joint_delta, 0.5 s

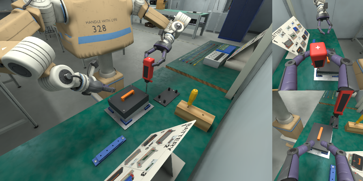R joints 64 53 -60 93 -78 31 116, 350 -203 242, -19 75 -64, 97 25 0, 15, tips 0 -16 146, 0 16 146. L joints 56 31 -46 104 -63 5 150, 398 12 311, 5 -88 -47, -100 -5 -1, 35, tips 0 28 146, 0 -24 145. Torso joints 598. Base. Camera 738 -422 578, -55 55 -63, 70 71 2

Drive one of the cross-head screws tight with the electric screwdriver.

R499501500501501500500500i500500500 L462545537714477514600487t500467485i500538483 B500500500
